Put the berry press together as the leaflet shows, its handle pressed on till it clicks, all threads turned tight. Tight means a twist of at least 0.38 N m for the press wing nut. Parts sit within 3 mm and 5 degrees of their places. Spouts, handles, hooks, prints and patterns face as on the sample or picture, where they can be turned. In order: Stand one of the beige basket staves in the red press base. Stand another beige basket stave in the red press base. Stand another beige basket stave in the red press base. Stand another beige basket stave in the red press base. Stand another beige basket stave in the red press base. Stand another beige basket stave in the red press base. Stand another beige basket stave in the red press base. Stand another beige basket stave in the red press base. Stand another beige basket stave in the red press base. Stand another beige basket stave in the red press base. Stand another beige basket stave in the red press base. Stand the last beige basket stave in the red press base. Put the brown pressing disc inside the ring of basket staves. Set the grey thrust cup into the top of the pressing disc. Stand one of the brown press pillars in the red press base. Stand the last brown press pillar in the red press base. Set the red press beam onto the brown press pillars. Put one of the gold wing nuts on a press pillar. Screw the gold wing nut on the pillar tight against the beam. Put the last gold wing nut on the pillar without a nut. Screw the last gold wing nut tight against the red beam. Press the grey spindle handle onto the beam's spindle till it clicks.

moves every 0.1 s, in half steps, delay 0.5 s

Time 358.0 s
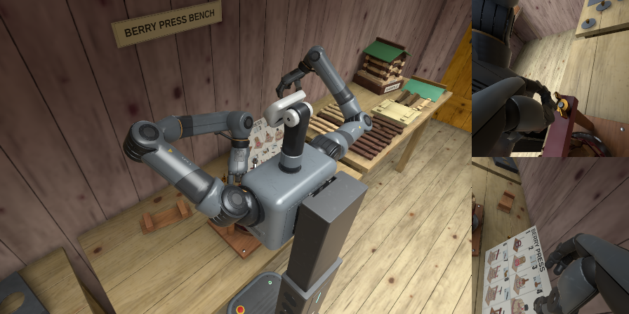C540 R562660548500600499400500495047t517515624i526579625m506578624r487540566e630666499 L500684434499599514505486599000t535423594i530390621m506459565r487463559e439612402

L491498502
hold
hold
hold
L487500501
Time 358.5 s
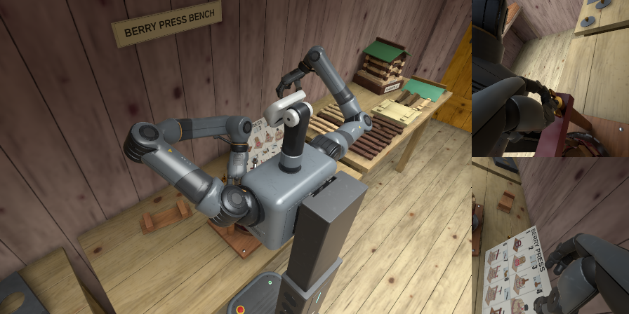C540 R562660548500600499400500495047t517515624i526579625m506578624r487540566e630666499 L498687434500599514504486599000t535423594i530390621m506459565r487463559e438614403

L481500502
L474500505i500501500e497496485
L470500508e497496487
L465500511
L464500515
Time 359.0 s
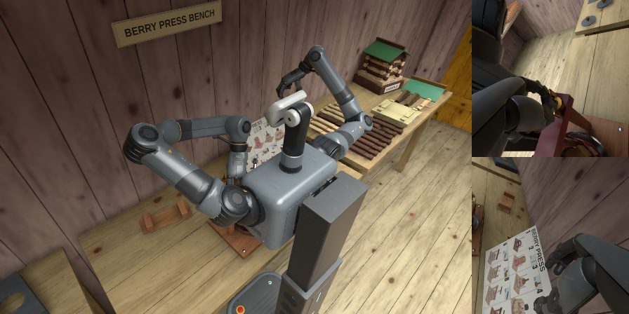C540 R563660548500600499400500495047t517515624i526579625m506578624r487540566e630666499 L498687434500599514503486599000t535423594i530390621m506459565r487463559e437614402

L466500513i500503501
hold
hold
Li499506502
L472500506500514502500
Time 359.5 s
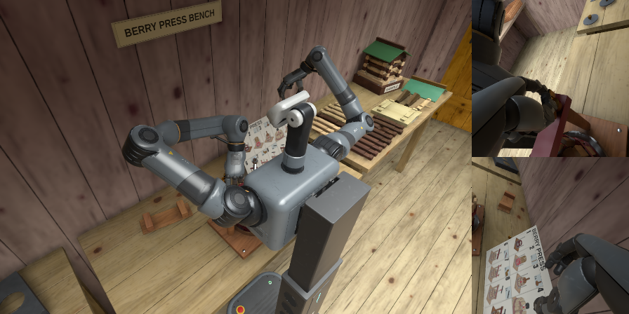C540 R564660548500600500400500496047t517515624i526579625m506578624r487540566e630666499 L496687435500599515500485599000t535423594i530387619m506459565r487463559e436614399

R485500503 L481500502
L493500496i499506503
L503500495i499506503
L510498492i499506503
L510490494i499506502
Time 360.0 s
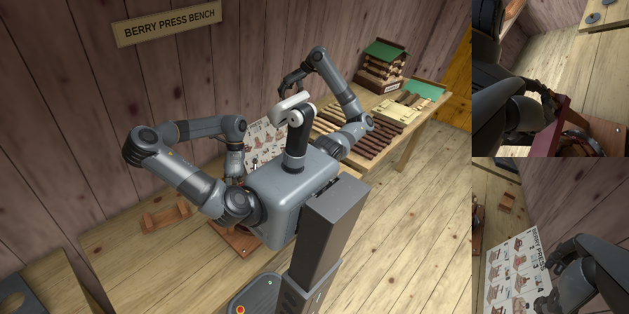C540 R564660548500600500400499495047t517515624i526579625m506578624r487540566e630666499 L496687436500599515498485599000t535423594i530387619m506459565r487463559e436614399

L507482497
L502478498i500503501
L500478500i500497499
L500486500i501495498
hold
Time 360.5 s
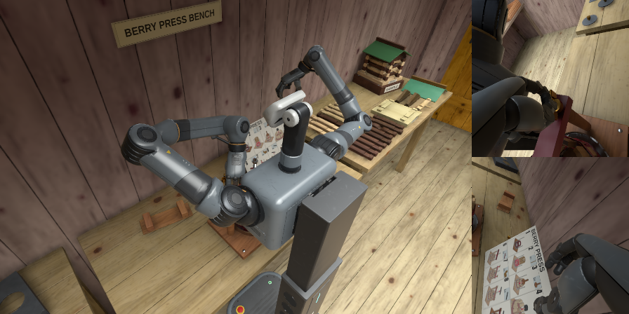C540 R562660548500600499400500495047t517515624i526579625m506578624r487540566e630666499 L497686434500599515503485599000t535423594i529393622m506459565r487463559e437613401

hold
hold
R500496500 L500496500i500499500
R500484500e500484500 L500484500e502480498
R500466500e500468500 L498466500e502462498
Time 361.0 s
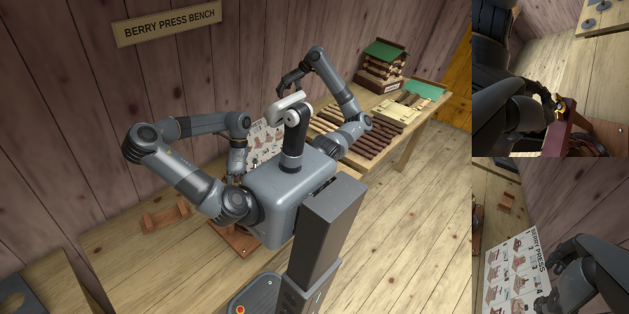C540 R562660548500600499400500495047t517515624i526579625m506578624r487540566e630666499 L498682434500599515505485599000t535423594i529391621m506459565r487463559e438612400

R500454498e500454500 L498454498e500454498
R500448498e500450502 L500448498e500454498
R500448500e500452502 L500450498e500456498
R500456500e500458500 L500458500e500458500
R500460500e500460500 L500460500e500458502
R500464500e500462498 L500464500e499458504
